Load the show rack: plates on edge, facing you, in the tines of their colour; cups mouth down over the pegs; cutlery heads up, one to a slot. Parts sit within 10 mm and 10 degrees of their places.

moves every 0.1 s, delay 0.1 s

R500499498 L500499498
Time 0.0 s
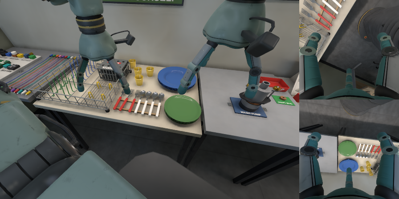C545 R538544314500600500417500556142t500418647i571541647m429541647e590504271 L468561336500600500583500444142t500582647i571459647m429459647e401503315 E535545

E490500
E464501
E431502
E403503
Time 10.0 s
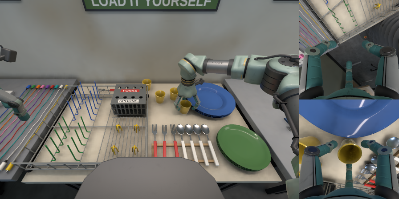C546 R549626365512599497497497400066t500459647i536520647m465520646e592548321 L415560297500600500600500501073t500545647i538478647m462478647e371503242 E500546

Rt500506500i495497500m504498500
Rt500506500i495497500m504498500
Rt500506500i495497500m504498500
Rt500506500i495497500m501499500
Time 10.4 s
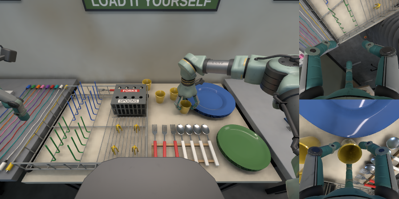C546 R549626365512599497497497400054t500466647i530518647m469518646e592548321 L415560297500600500600500501073t500545647i538478647m462478647e371503242 E500546

Rt500504499i495497499m504497499
Rt500508497i489493496m511493497
Rt500513495i483490493m518490494
Ri483490493m518490493
Rt500513495
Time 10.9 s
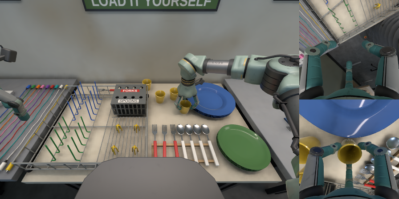C546 R549626365512599497497497400049t500469647i528517647m470517647e592548321 L415561297500600500600500501073t500545647i538478647m462478647e371503242 E500546

hold
R498492497500500503500 L505498500500498495500
R492481494499500507500 L511496503500494486500
R479470486496500515500 L518499506501490476500
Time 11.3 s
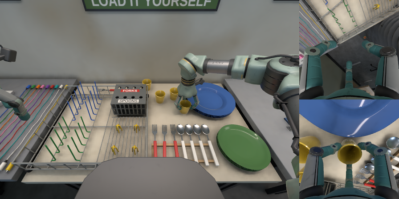C546 R549626365511599497497497400049t500469646i528517646m471517646e592548321 L416560297503600500600497502073t500545647i538478647m462478647e371503242 E500546

R463465475494499524500 L523506507501488469500
R449463465491499532500 L525513508501486464500
R442464460490499537500 L526516508501485462500
R439464459489498541500 L526517508501485462500
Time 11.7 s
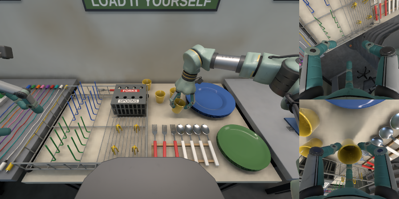C546 R536615357485598490500490401049t500469646i528516646m471517646e598548318 L424563300536593504592464515073t500545647i538478647m462478647e364518242 E500546

R440465459489498542500 L527517508501486462500
R441466460488498543500 L528518508500486462500
R442467461488498543500 L529518508500486462500e503615499
R441468461487498544500 L529519508499486462500
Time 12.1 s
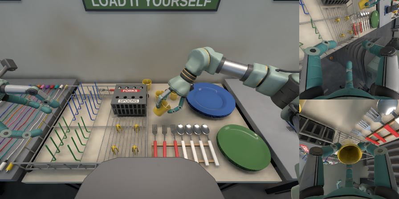C546 R515604344444580477510479403049t500469646i528516646m471517646e604558315 L433568304570570513566430528073t500545647i538478647m462478647e357550242 E500546

R441468461487498544500 L531520508499486461500
R440469460487498544500 L536521510499487463500
R439468459487498543500 L543520513499488467500
R437468458487499543500 L541516512500491475500
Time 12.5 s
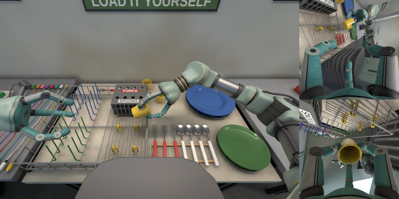C546 R495593331415541467524473407049t500469646i528516646m471517646e603577312 L444574308590536525526410535073t500545647i538478647m461478647e364586240 E500546

R437468458487499542500 L529509507500494485500
R448473466489499535500
R468482478493500522500
R486490489497500511500
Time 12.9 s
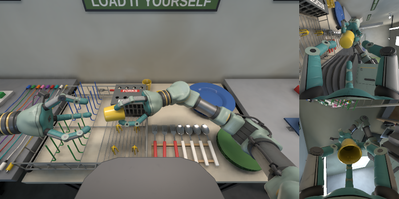C546 R475583319407497462537474411049t500469646i528516646m471517646e590600307 L453577311593520531508407537073t500545647i538478647m461478647e372603239 E500546

hold
R500498498
hold
hold
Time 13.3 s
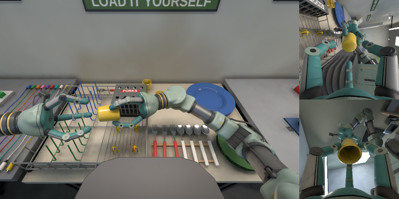C546 R473582318408491463538475411049t500469646i528516646m471517646e586605305 L453577311593520531507407537073t500545647i538478647m461478647e372603239 E500546

Ri484491494m516489494
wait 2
L511502501501498498500t500495500i496503500m504502500
L521505503502497497500
L530506506t500495500i496503500m504502500
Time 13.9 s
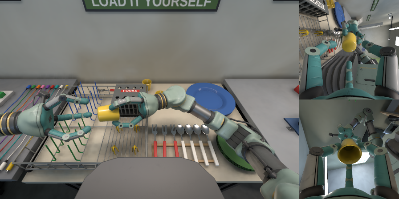C546 R473582317408491463538475411049t500469646i528516646m471517646e586605306 L453578311593520532507407537071t500543647i538478647m462478647e372603239 E500546

L531504507501498498500t500495500i495502500m504502500
L523502505t500495500i495502500m504502500
Lt500495500i495502500m504503500
Lt500495500i495503500m504503500
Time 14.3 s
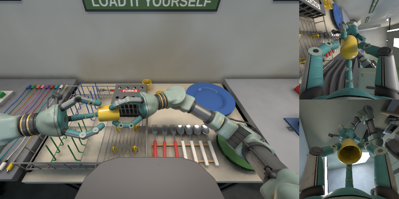C546 R473582317408491463538475411049t500469646i528516646m471517646e586605305 L462579313592517534504407535058t500537647i532481647m467481647e375607243 E500546

Lt500495500i496503500m504503500
Lt500495500i496503500m504502500
Lt500495500i500501500m505502500
Lt500500499m505502500
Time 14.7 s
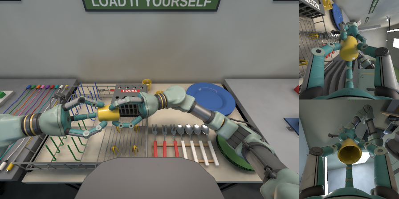C546 R473582317408491462538475411049t500469646i528516646m471517646e586605306 L463580314592516535503407535047t500531647i527484647m472484647e376607244 E500546

Lm504502500
Lt500494498i492505497m505503498
Lt500488497i486508495m510506496
Lt500484495i481511492m515509493
Lm515509493
hold
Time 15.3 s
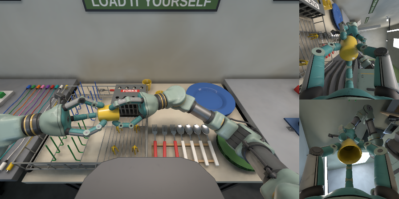C546 R473582317408491463538475411049t500469646i528516646m471517646e586605306 L463580314592516535503407535043t500529646i526484646m475486646e376607244 E500546

hold
Rt500506498i492496497m509495497
Rt500499500i499500500m501500500
Rt500499500i501501500m499501500
Rt500498500i502501500m498501500
Rt500497500i503502500m497502500
Rt500491500i507504500m493504500
Rt500484500i513508500m487508500 Li483512493
Rt500485500i513507500m488507500
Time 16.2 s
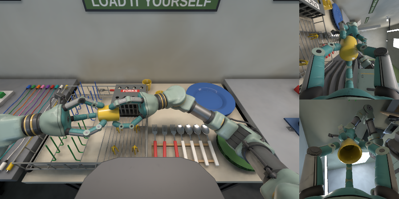C546 R473582317408491463538475411060t500463647i533519647m466519646e586605305 L463580314592516535503407535043t500529646i526484646m475486646e376607244 E500546

Rt500490500
hold
hold
hold
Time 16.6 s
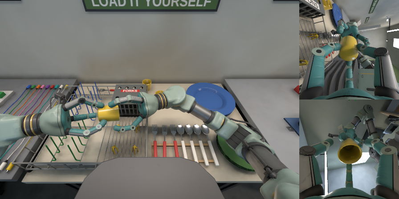C546 R473582317408491463538475411088t500448647i545526647m455526647e586605305 L463580314592516535503407535043t500529646i526484646m475486646e376607244 E500546

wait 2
R513501505501500498500
R533506515503500493500 Li484513492m515509493
R547511530507500486500 L500501503498499504500
R550514543511499477500 L498504508493498511500
R543516550514499470500 L500508514487497517500
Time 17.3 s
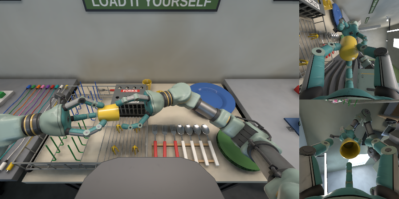C546 R480584322407498462537475410089t500448647i545526647m455526646e592601306 L463580314592517535504407536043t500529646i527485646m476486646e376607244 E500546

R535515552516499467500 L505511517482496521500e486461551
R530515550516500467500 L512513518480495523500e497465565
R527514548516500468500 L517514517479495524500e509470574
R525514546515500469500 L520513516480495525500
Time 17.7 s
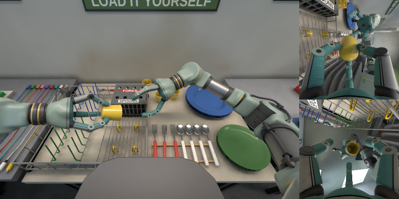C546 R492590338413535464530479407089t500448647i545526647m455526646e596581314 L464584319585541532521417552043t500529646i527485646m476486646e371596258 E500546

R525514546516500468500 L524513515480495528500
R525516548517500466500 L527514515481495531500
R526517550517499464500 L529515514482495535500
R527518552517499463500 L530515513484495538500
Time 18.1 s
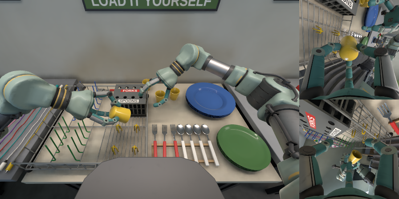C546 R499596351429564471525485404089t500448647i545526647m455526646e591563321 L470590323570567524536437568043t500529646i527485646m476486646e378586284 E500546

R527519553517500463500 L531515511486494539500
R527520554518500463500 L531517510488493540500
R525526551517500464500 L531522510489493537500
R522533545516499467500 L530528509489494533500
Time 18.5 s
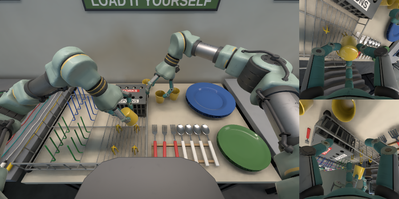C546 R510604371465593488521495402089t500447647i545526647m455526646e577549325 L480597328532594511552473581043t500529646i527485646m476486646e398570310 E500546

R515528532512499476500 L522524507491495524500
R508518517508499486500 L513515503
R503507506504500494500
hold
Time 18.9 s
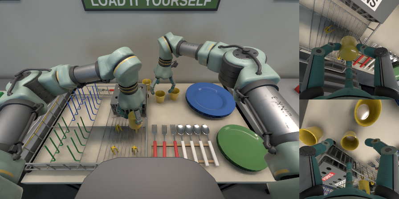C546 R516613383493600500521502402089t500447647i545526647m455526646e563546327 L486605330503600501552498585043t500529646i527485646m476486646e418561321 E500546

hold
hold
hold
R500499498
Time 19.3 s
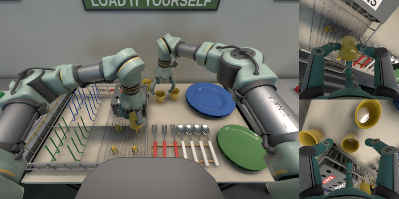C546 R516614385496600503521504402089t500447647i545526647m455526646e562547327 L487606330500600501551500586043t500529646i527485646m476486646e419561322 E500546

Li483512493m514510494
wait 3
R500499498
hold
hold
R499511496t500505500i496498500m504497500 L500509498502500500500
R499522496 L499521498504500499500
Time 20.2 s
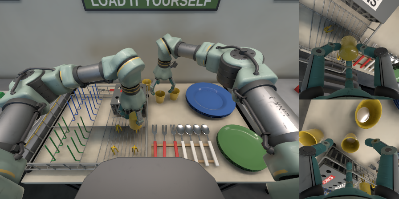C546 R516615384496600503521504402089t500448647i545526647m455526646e562547327 L487606330500600501551499586043t500529646i527485646m476486646e419561321 E500546

R499531496t500505500i496498500m504497500 L499531498504500499500
R500532497t500505500i496498500m504498500 L499534498
R500523497t500505500i496497500m505498500 L500529498
R500513498t500505500i496497500m504498500 L500521498501500500500e500519496
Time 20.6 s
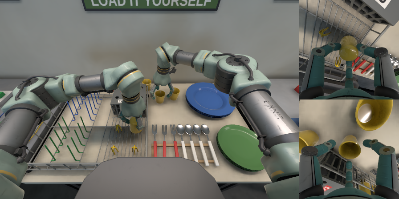C546 R516623384496600503521503402078t500454647i541524647m459523647e562552328 L486614330501600504551496586043t500529646i527485646m476486646e417567320 E500546

R500504498500500500500t500505500i496497500m504498500 L500511499
R500500498t500505500i495498500m504497500 Lt501486495m513509494
Rt500505500i495498500m504497500
Rt500505500i495498500m504498500
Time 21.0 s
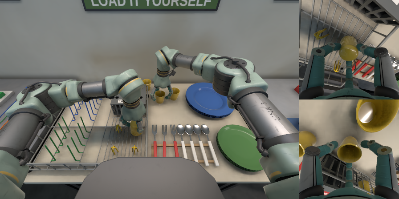C546 R516627384496600502521503402064t500461647i535520647m465520647e562554328 L486620330501600505551495586043t500529646i527485646m476486646e417571319 E500546

Rt500505500i495497500m504498500
Rt500505500i496497500m504498500
Rt500505500i495497500m504498500
Rt500500499i500499500m504498500
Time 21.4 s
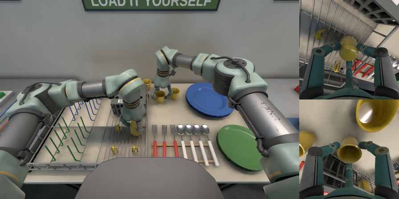C546 R516627384496600502521503402055t500466647i531518647m469518647e561554327 L486620330501600505551495586043t500529646i527485646m476486646e417571319 E500546

Rt500501500i499499500m501499500
Rt500507498i492495497m507496498
Rt500513497i485492495m513493496
Rt500515495i482490493m517490493
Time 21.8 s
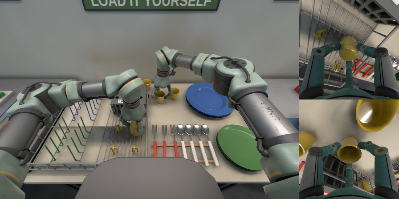C546 R516627384496600502521503402051t500468647i529517647m470517647e561554328 L486620330501600505551495586043t500529646i527485646m476486646e417571319 E500546

hold
hold
Rm516490494
hold
L500499499
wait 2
R501482496497500507500 Lt500493498i491507497m506505498
R501466492493500514500 Lt500499500i499500500m501500500
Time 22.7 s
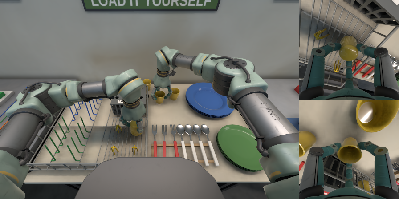C546 R516627384496600502521503402049t500469646i529517646m471517646e561554327 L486620330501600505551495586043t500529646i527485646m476486646e417571319 E500546

R501455486489499524500 Lt500501500i501499500m499499500
R499456480486499531500 L500495499t500502500i503499500m498498500
R498460477484499535500 L499476499502501498500t500503500i503499500m497498500
R496464476483499536500 L498454500505502494500t500508500i507497500m493496500
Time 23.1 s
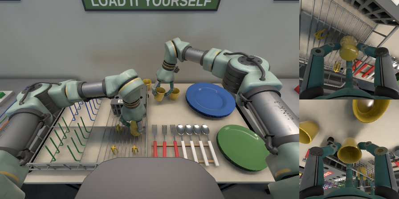C546 R515615380475597492522498402049t500469646i529517646m471517646e570552327 L486620330501600505551495586047t500532647i528483647m474485646e417571319 E500546

R494467475483499537500 L493442502512506485500t500512500i509495500m489494500
R492470475483499537500 L488441503518509477500
R491473474483499537500 L485447504522511472500
R489474474483499537500 L484451505524512469500e443526461
